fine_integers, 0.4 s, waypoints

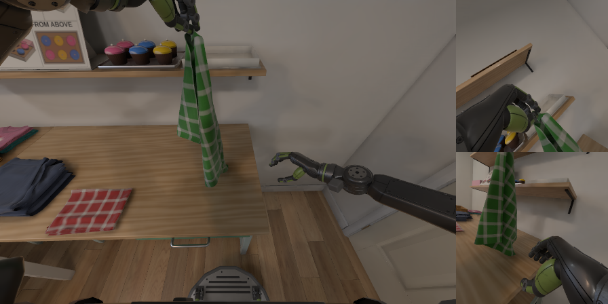R 442 -181 980, 12 63 -77, 81 38 45, 46, tips 15 16 124, 21 77 126, 4 77 125, -12 78 122, -27 80 109. L 489 78 1388, 62 -27 -74, -67 30 -67, 0, tips 17 -46 122, 27 -54 126, 4 -52 124, -12 -47 122, -27 -49 109. Base. Head 0 46. Camera 103 -1 1433, 70 0 -72, 0 -100 0
44192,-18135,98011,-13269,-24377,-9607,4606,1489,1627,12431,2113,7717,12571,386,7749,12522,-1230,7795,12153,-2729,8021,10896,48941,7823,138846,-14176,21921,-8477,0,1687,-4628,12185,2700,-5438,12589,388,-5193,12448,-1240,-4734,12178,-2732,-4944,10949,0,0,0,12,7990

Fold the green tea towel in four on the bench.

44578,-16281,97757,-13647,-22667,-10253,4620,1481,1649,12430,2115,7699,12570,385,7738,12523,-1228,7835,12155,-2724,8040,10894,49030,8180,138938,-12472,23293,-9005,0,1909,-7120,10789,1937,-3639,11751,490,-4491,12057,-1238,-4714,12176,-2734,-5031,10948,28,-20,0,119,7991
